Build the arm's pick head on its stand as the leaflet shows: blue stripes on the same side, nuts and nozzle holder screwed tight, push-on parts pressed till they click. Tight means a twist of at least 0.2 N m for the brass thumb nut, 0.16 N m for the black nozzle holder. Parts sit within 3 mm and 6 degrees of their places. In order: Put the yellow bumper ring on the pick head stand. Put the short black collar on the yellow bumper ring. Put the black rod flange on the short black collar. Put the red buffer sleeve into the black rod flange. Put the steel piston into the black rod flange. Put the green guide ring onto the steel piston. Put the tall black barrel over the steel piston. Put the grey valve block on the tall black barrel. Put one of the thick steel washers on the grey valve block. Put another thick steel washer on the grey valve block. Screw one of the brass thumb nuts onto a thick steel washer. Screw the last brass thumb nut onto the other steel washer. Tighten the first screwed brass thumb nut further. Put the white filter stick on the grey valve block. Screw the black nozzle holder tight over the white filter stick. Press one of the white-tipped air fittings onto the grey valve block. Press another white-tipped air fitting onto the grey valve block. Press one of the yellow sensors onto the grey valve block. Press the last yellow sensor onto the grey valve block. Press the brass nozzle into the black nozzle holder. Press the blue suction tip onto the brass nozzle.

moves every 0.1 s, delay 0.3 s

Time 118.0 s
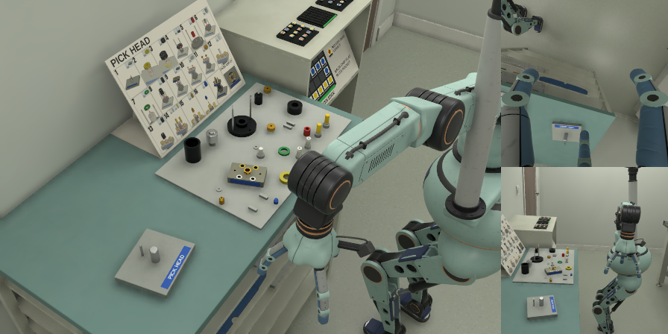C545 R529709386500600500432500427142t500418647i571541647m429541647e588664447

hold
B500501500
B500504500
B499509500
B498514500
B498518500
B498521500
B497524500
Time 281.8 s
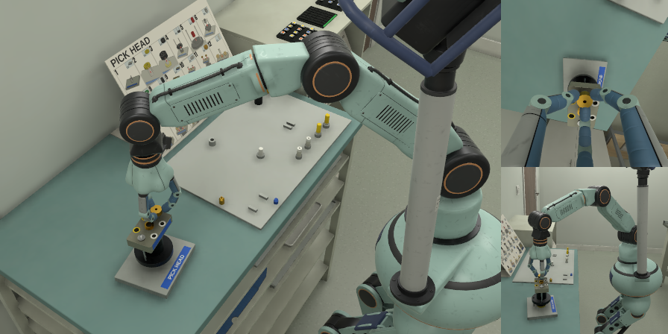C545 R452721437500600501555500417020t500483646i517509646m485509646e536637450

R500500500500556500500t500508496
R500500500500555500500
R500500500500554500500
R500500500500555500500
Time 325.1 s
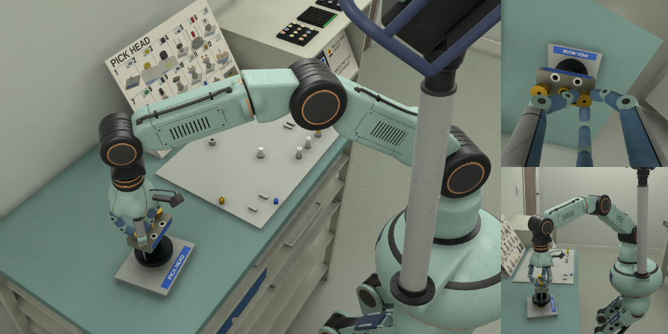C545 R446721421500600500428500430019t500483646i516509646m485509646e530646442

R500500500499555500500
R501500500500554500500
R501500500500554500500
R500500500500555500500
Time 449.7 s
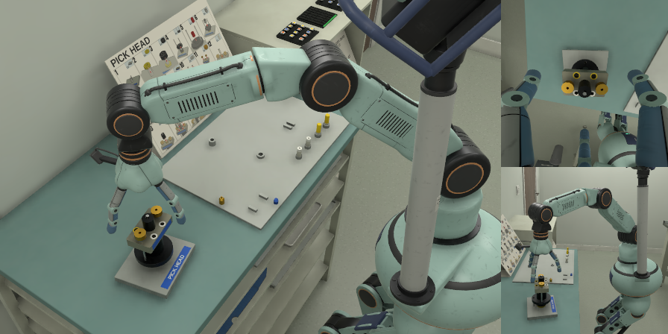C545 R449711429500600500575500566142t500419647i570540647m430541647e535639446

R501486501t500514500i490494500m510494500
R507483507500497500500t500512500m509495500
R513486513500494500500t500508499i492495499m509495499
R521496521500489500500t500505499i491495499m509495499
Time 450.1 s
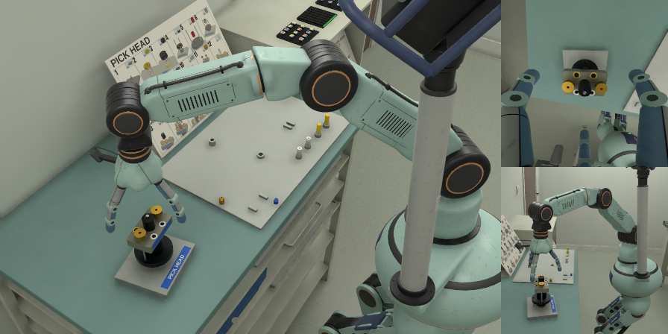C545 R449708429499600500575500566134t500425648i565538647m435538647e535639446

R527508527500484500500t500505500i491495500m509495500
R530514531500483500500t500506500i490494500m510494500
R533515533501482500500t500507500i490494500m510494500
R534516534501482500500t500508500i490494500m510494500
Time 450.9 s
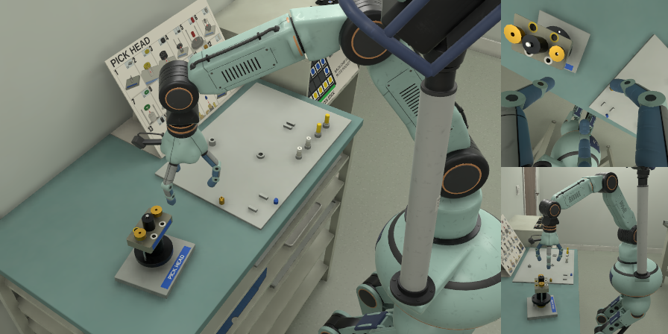C545 R470712451499600500543500590088t500443647i543525647m457525647e552622457

R534515534501482499500t500512494i490495491m510494492
R533516533501482499500t500512490i491495495m509495495
R533516533501482500500t500512488i492495499m508495499
R533516534500482500500t500511492i495497500m505497500
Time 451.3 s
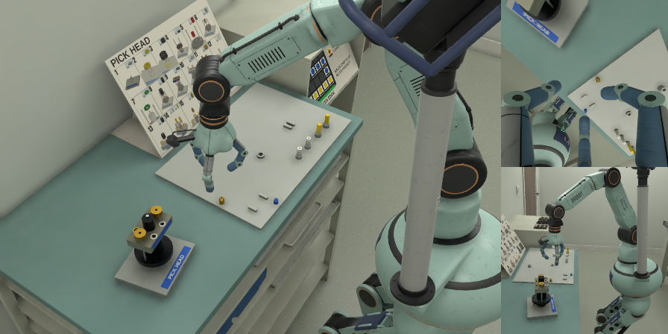C545 R485719466499600500517501599058t500454646i528516635m472516635e562616463

R534516534500482500500t500509496i496497500m505497500
R532516533501482499500t500507498i496498499
R533516533501482499500t500507499i497498500
R533516533501482500500t500502499i499500499m501500499
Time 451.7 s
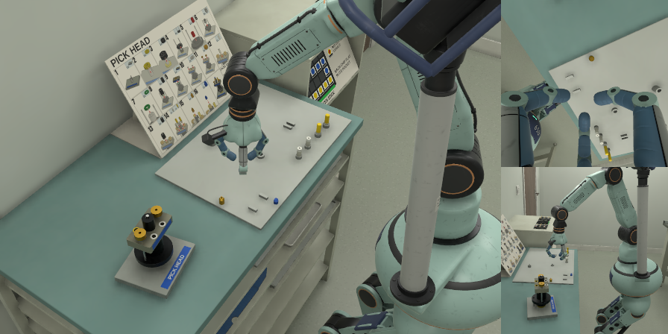C545 R501727482499600499487501599033t500472633i520511633m481511633e571613469

R533516534501482500500t500503499i496498498m504498498
R533515534501482499500t500504500i499500500m501500500
R532515533500482499500t500502499i497498498m503498498
R533516533500481500500t500506497i492495495m508495495
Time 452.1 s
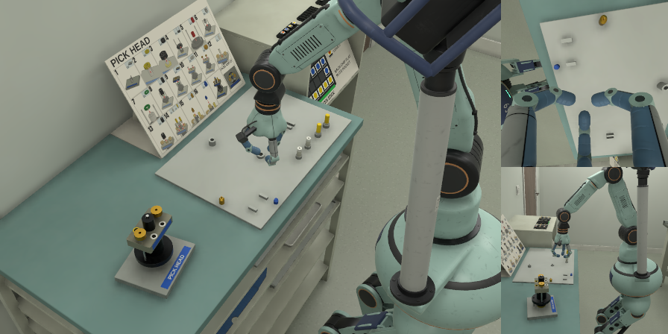C545 R515734497499600500460500592025t500477632i516510632m484510632e575612473

R531515531501482500500t500501500i499499500m501499500
R526512527501485499500t500500502i504502503m496502503
R520510521501488499500
R513509514501493500500
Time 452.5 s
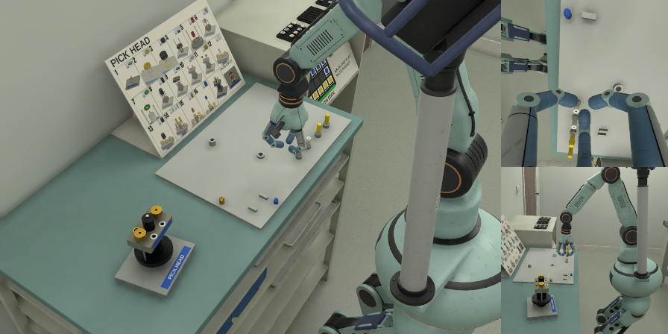C545 R528740510499600499439500579013t500482630i511507629m489507629e577612477

R507508507501497500500
R503506502
R501504501
R500502500
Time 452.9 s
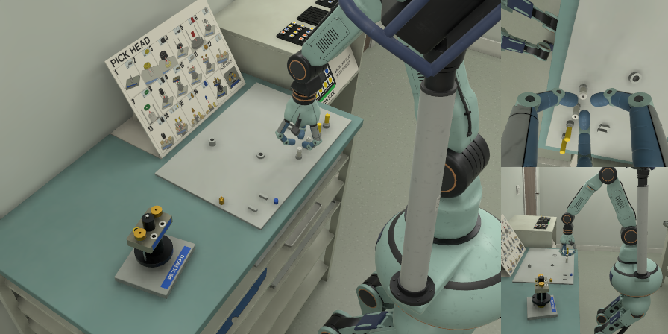C545 R536745518499600500428500569022t500481633i516509633m483509633e577614482

hold
hold
hold
hold
hold
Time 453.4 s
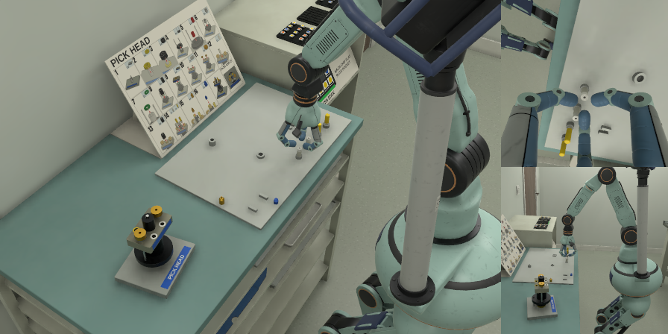C545 R536746519500600500428500569022t500481633i517510633m483509633e576614483

hold
R500505501
R500509501
R500509500
R500507500
R500506500
R500504500
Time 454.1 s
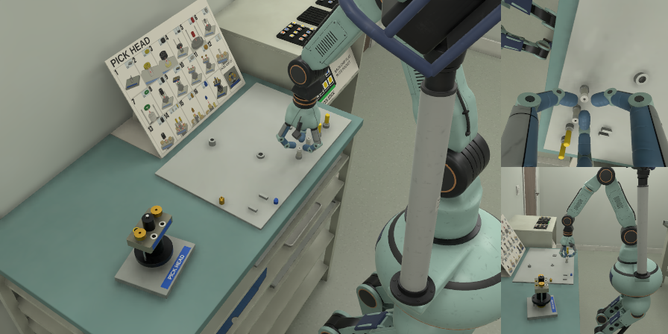C545 R536749519500600500428500569022t500481633i517510633m483509633e574615484

hold
hold
hold
Rt500506500i496497500m505497500
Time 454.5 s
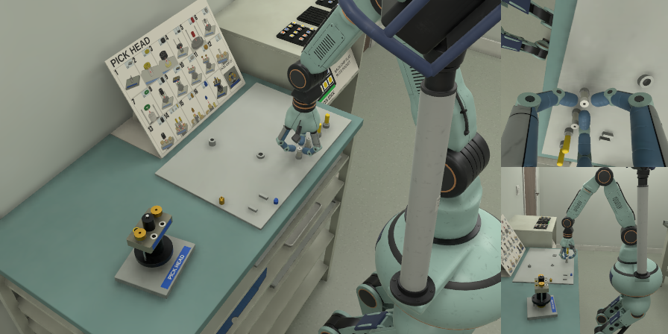C545 R536751519500600500428500569022t500481633i517510633m483509633e573616485

hold
Rt500505500i495497500m505497500
Rt500504500i495498500m505497500
Rt500504500i495498500m505497500
Rt500502500i498499500m505497500
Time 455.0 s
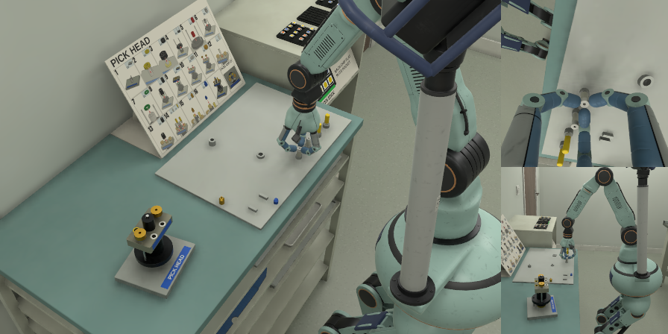C545 R536751519500600500428500569012t500487633i513507633m488507633e573616485

Rt500503497i495497496m505497495
hold
R499497500
R499490500m504498497
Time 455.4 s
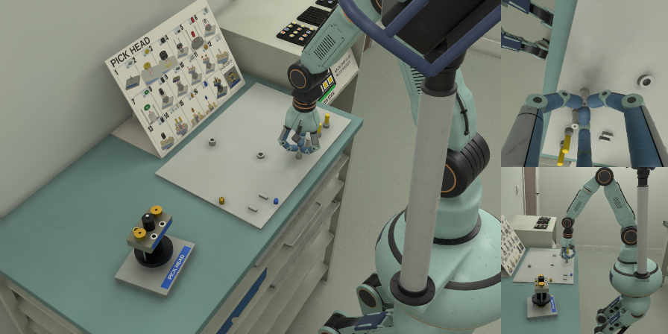C545 R536751519500600500428500569007t500488633i511506633m490505634e574616485

R496485495500498500500m505497497
R489484487500495500500t500504498i494497496m506497496
R480485478500492499500t500504497i494496495m507497495
R472486471499489499500
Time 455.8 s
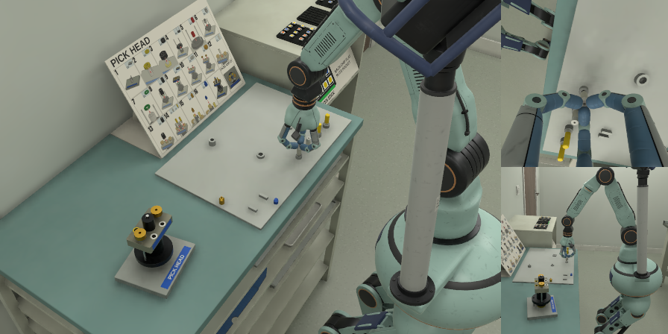C545 R535747518500600500427500568007t500488632i510506633m490505633e575614483

R467486466499487500500t500506496i492495494m508496494
R466486464500486501500m509495494
R467486464500486501500i491494493m510495493
R466486464499487500500t500507495i490494492m510495492
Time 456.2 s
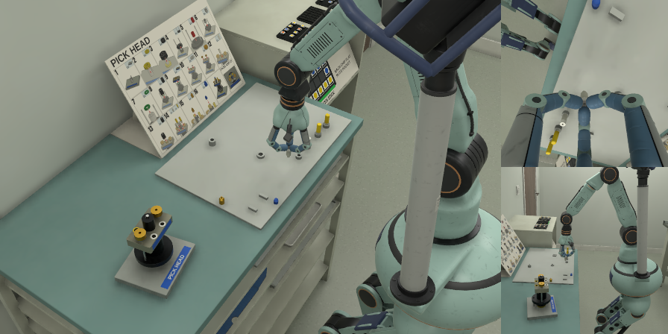C545 R526741508501600500419500558007t500488632i510506632m490505633e575613478

R466486464499487500500t500508495m511494492
R466486464499486500500t500508494i489493491m511494491
R466486464499486500500t500509494i488493490m512493490
R466486464499487501500
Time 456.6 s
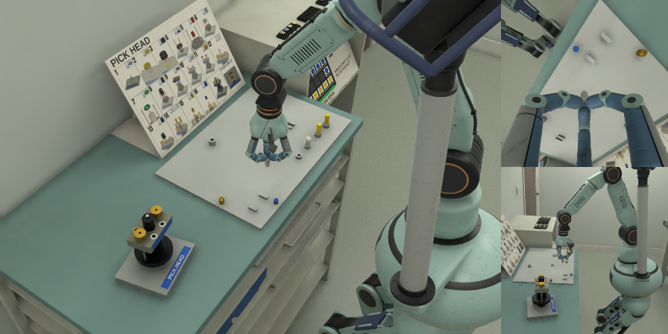C545 R509734490500600501408500538007t500488632i510506632m490505633e572613471

R466486464499487501500t500510493i487492489m514493489
R467486465499487500500
R466487464499486500500i486491488m515492488
R466487464499486501500t500511492i485491487m515491487
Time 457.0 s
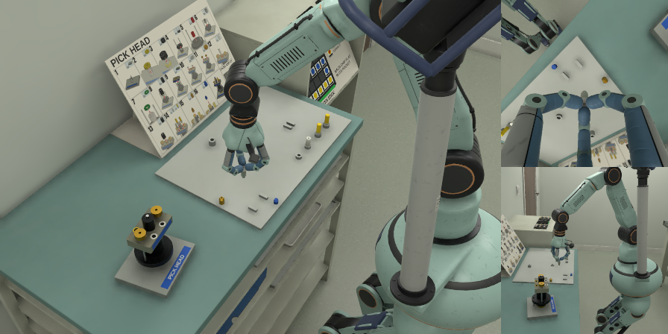C545 R495728474500600501402500519007t500488632i510506632m490505633e566614467

R467486465499487501500m516491486
R467486464500487500500
R466486465500487500500
R466486464499487501500
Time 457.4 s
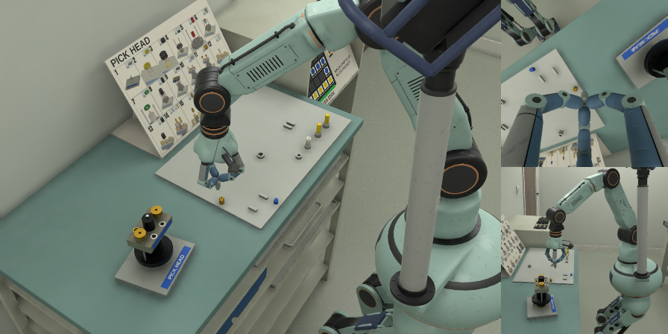C545 R482723460500600500400500500007t500488632i510506632m490505633e560617463

R466486464499487501500
R467487465500487500500
R472492471500488500500
R479499478499491501500
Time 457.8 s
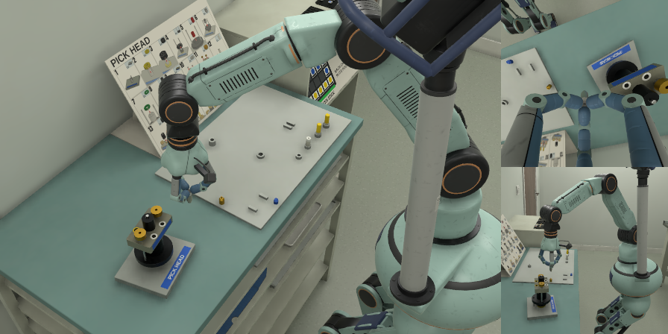C545 R467716444500600500402500481007t500488632i510506632m490505633e550623456

R488505487499495501500
R495509495
R498510499
R500507500
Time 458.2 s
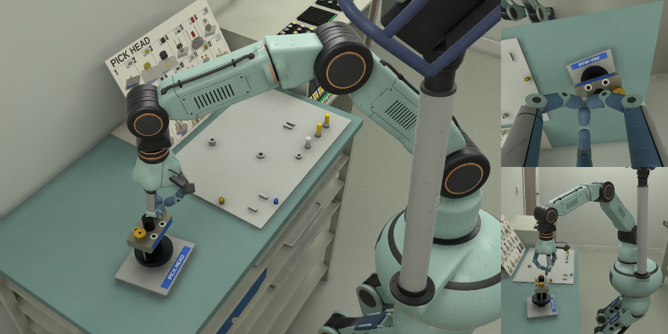C545 R456714432500600500406500465007t500488632i510506632m490505633e540633449

R500504500
hold
Ri485490487
hold
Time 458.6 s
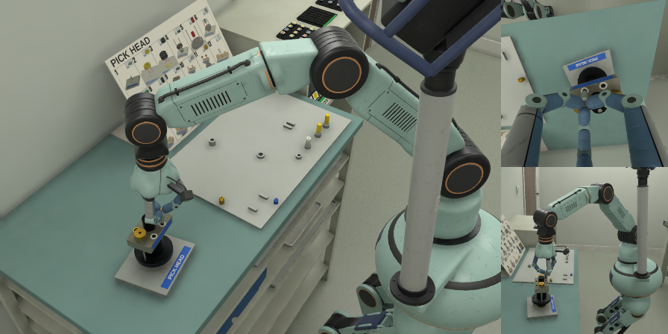C545 R456718431500600500406500465007t500488632i510506632m490505633e539634449

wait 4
R500501500501500501500
R500503500
R500503500
R500504500
R500505500
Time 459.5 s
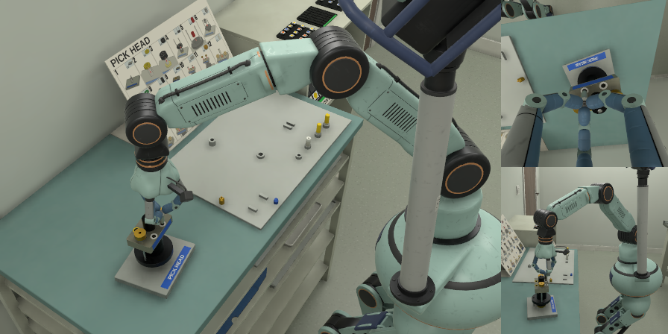C545 R456718431499600500406499465007t500488632i510506632m490505633e539634449

R500506500
R500507500
R500507500
R500509500
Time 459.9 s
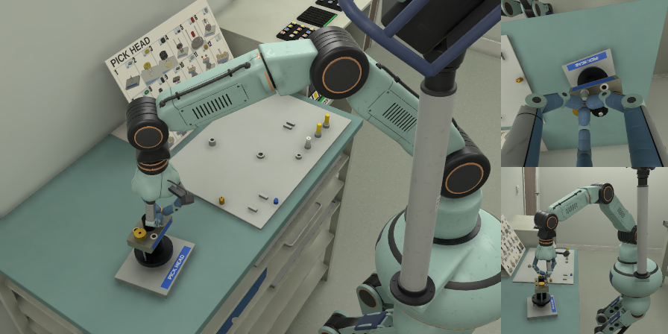C545 R456720431499600500406499465007t500488632i510506632m490505633e539634449

R499512500
R499513500
R499513499i484491487
hold
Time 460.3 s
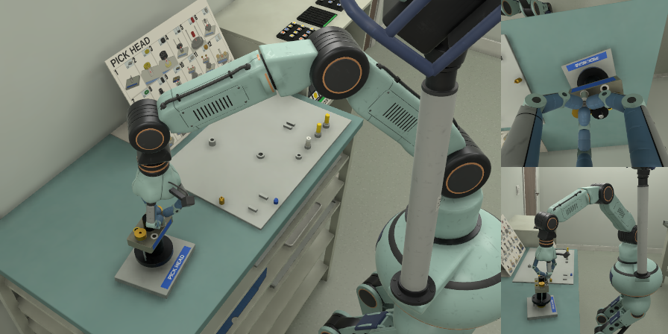C545 R456721431498600500406499465007t500488632i510506632m490505632e539634449

hold
R499509500
R499505500
R499502500
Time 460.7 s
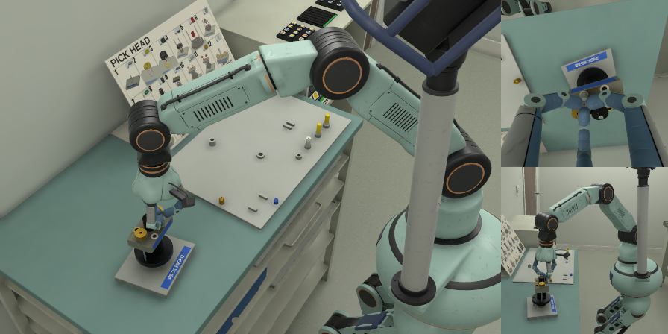C545 R456721431498600500406498465007t500488631i510506631m490505632e539634448

R500499500
R500498500
R500498500
R500498500
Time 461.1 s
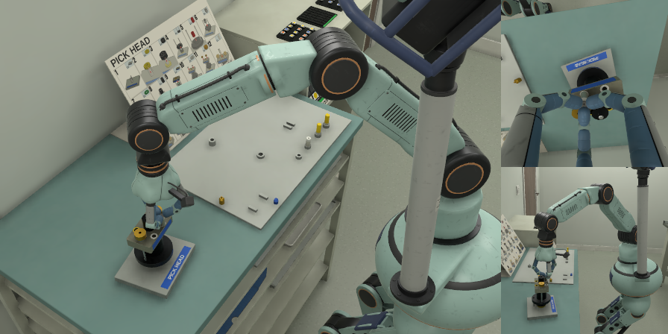C545 R456721431499600500406499465007t500488632i510506632m490505632e539634449

hold
R500498500
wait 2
Rt500506496i491495494m509495494
Rt500500499i499500500m501500500
Rt500498500i502501500m498501500
Rt500496500i504502500m496502500
Rt500496500m496502500
Rt500498500m497502500
